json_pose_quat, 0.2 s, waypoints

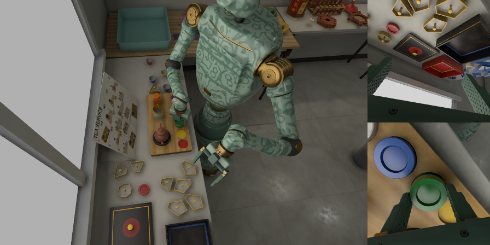R 310 -27 51, 0 0 -100, -51 86 0, 54. L 466 332 270, 64 0 -77, -1 100 0, 110. Base. Camera 728 472 1095, -35 -39 -85, -79 62 4
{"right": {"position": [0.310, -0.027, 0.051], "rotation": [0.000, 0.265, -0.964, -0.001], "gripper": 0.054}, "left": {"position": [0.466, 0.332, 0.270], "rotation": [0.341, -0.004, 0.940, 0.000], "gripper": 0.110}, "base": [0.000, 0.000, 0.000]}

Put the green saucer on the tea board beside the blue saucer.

{"right": {"position": [0.310, -0.028, 0.043], "gripper": 0.044}}
